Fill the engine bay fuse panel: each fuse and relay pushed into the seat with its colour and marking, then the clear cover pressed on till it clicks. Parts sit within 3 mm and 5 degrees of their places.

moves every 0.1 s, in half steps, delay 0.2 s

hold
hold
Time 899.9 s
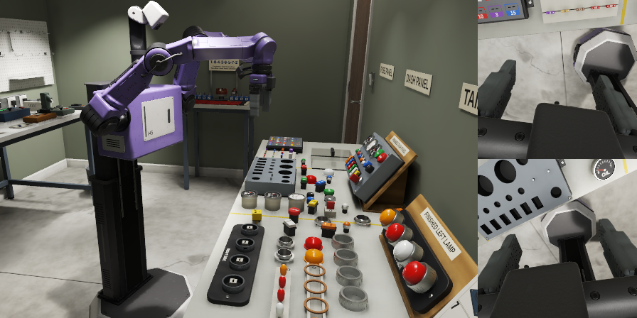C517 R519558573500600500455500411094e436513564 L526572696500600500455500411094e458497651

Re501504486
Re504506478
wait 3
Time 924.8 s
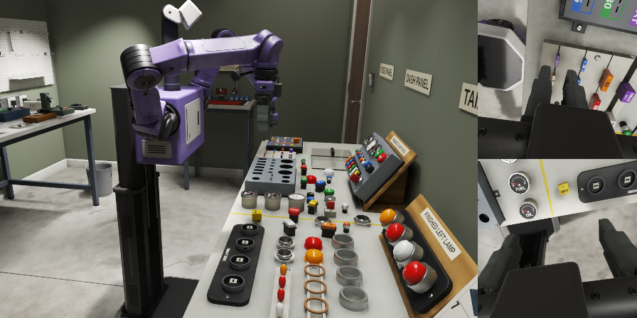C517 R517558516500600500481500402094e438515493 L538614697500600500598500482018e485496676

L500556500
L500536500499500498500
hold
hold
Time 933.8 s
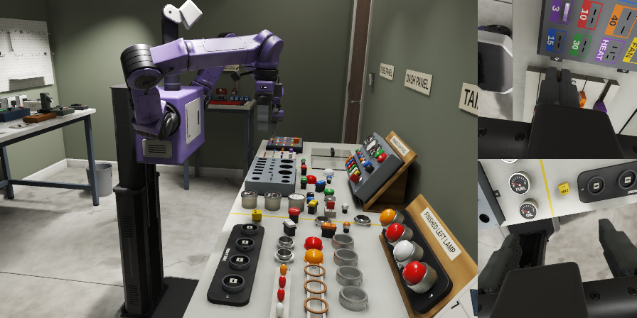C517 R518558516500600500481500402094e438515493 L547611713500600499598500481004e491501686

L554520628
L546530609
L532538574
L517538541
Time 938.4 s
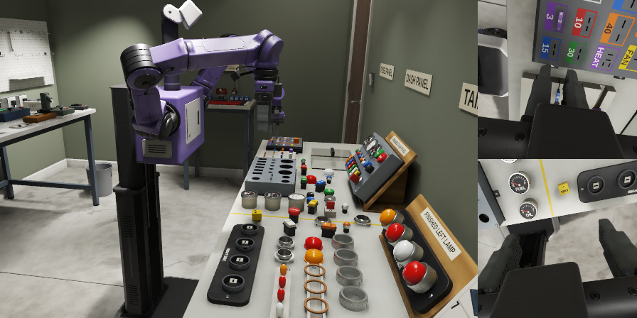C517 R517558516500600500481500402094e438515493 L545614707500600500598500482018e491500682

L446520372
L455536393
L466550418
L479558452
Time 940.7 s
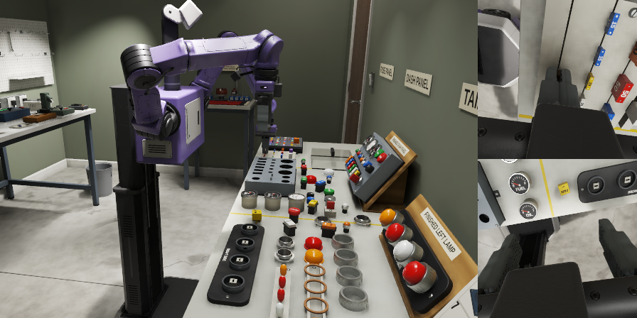C517 R518558516500600500481500402094e438515493 L535622681500600500598500481004e489498669

L523452594
L530470620
L534480633
L534486638
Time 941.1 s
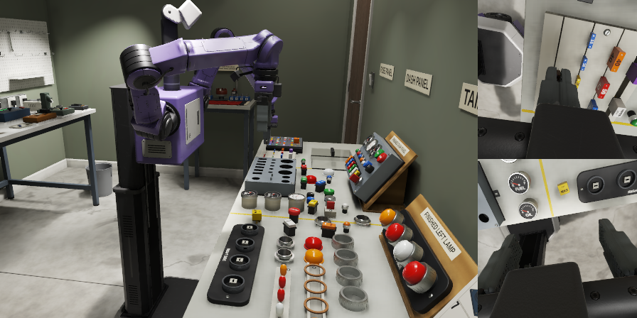C517 R517558516500600500481500402094e438515493 L538613693500600499598500481004e485496675

L533490639
L532494637e522532576
L533498639
L534502638
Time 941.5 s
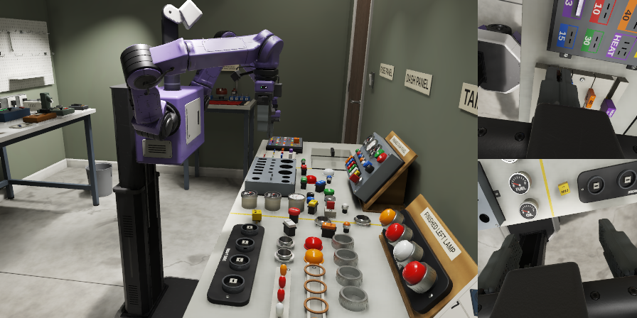C517 R518558516500600500481500402094e438515493 L543611711500600499598500481004e487498683

L534506641
L534508638
L533512636
L530518622
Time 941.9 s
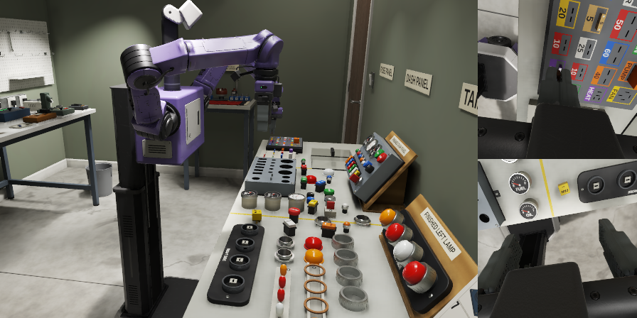C517 R518558516500600500481500402094e438515493 L548611733500600499598500481004e491505695

L526526604
L519534569
L511536537
L505526513
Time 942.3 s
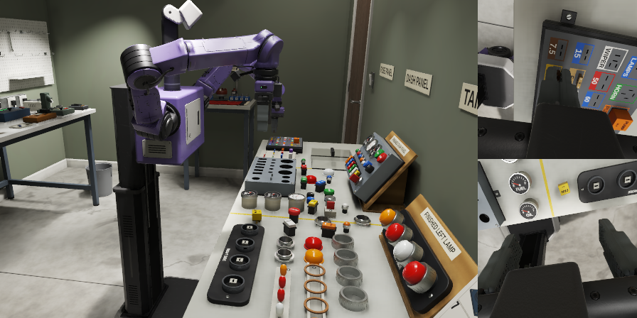C517 R518558516500600500481500402094e438515493 L553614751499600499598500481004e496515706

hold
hold
L500502500
hold
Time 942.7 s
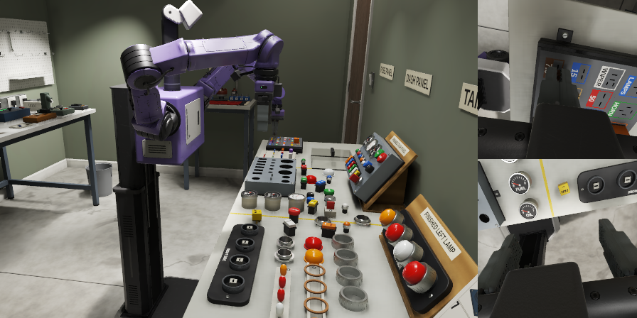C517 R517558516500600500481500402094e438515493 L554618754500600500598500482004e498519709

hold
L500504500
L500506500
L500510500
L500514500
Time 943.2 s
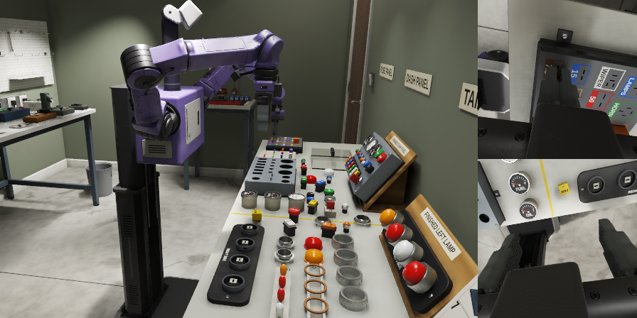C517 R518558516500600500481500402094e438515493 L554619754500600500598500482004e498520709

L500518500
L500520500
L500524500
L500530500
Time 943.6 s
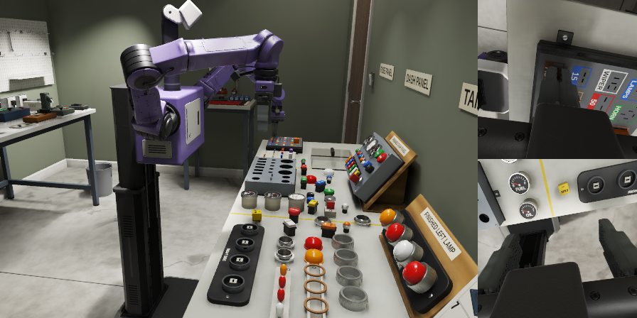C517 R517558516500600500481500402094e438515493 L553620754500600500598500481004e499520710

L500536500
L500540500
L500540500
L500534500
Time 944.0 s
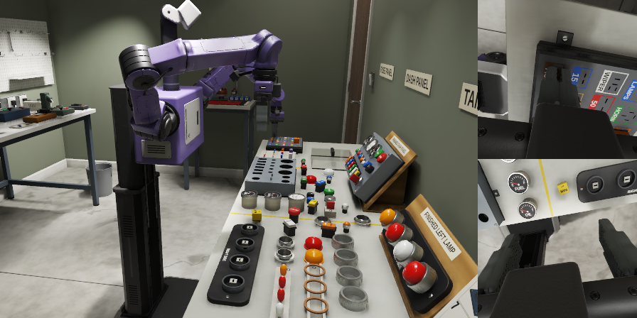C517 R517558515500600500481501402094e438515493 L553621754501600501598500481004e499521710

L500514500
L500498500
L500494500
hold
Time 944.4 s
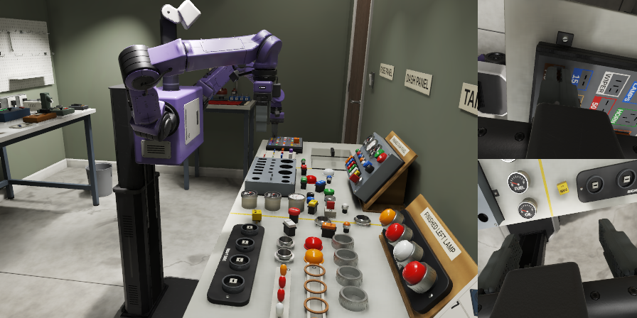C517 R517558515500600501481501402094e438515493 L553622754501600501598499481004e500522710

hold
hold
hold
L502496499500500500514
L502498499
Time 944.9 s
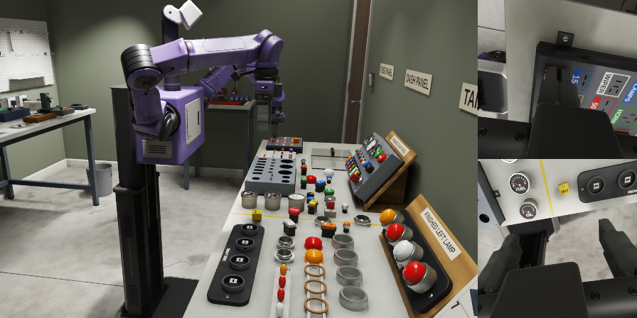C517 R518558516500600500481500402094e438515493 L553622754500600500598500482004e499521710

hold
L497500499
L498488501
L497474495
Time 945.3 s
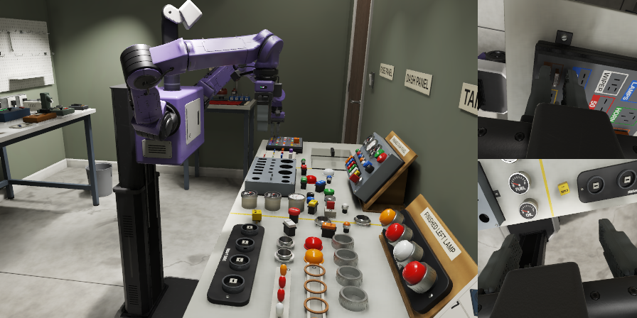C517 R517558516500600500481500402094e438515493 L554621754500600500598500482018e499521710

L491464466e479464482
L482462432
L474470396
L468478375
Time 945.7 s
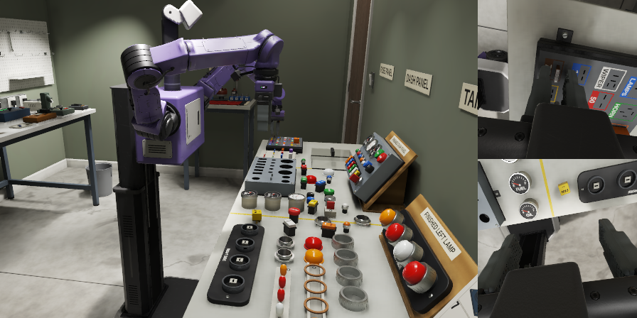C517 R518558516500600500481500402094e438515493 L553618753500600500598500482018e498519709

L465486360500500500500
L462490355
L461494353
L461498353
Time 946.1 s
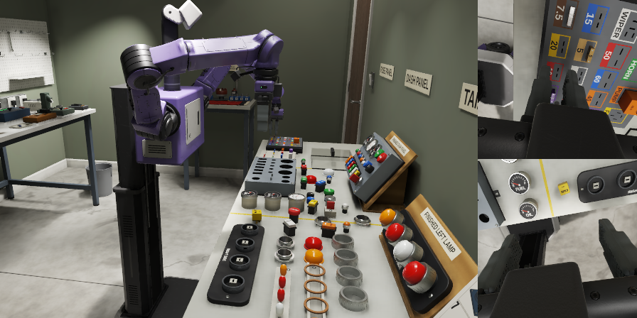C517 R518558516500600500481500402094e438515493 L549614733500600500598500481018e493506695

L461502353
L460506351
L462508351
L460512351e475478427
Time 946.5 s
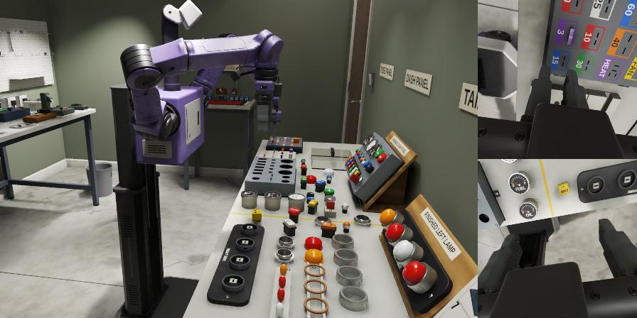C517 R517558516500600500481500402094e438515493 L543614710500600501598500481018e489499682

L461514353
L463518357
L470534378
L475550405
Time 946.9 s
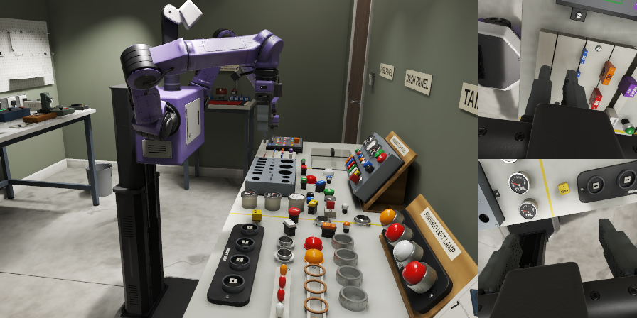C517 R517558516500600500481500402094e438515493 L537615688500600501598500481018e485496670

L484558440
L492554468
L498536488
hold
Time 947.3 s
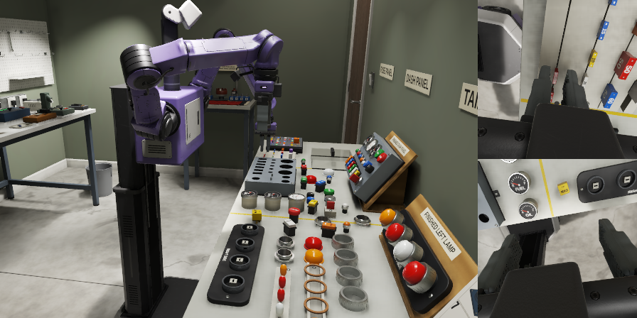C517 R517558516500600500481500402094e438515493 L533621674500600501598500482018e487497665

hold
hold
hold
hold
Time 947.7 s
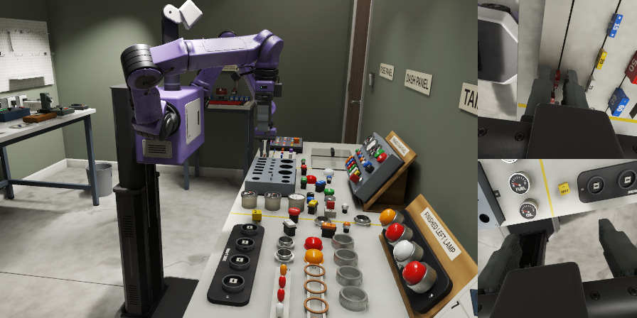C517 R517558516500600500481500402094e438515493 L533626672500600500598500482018e490499665

L501500502500500500482
hold
L500500500
hold
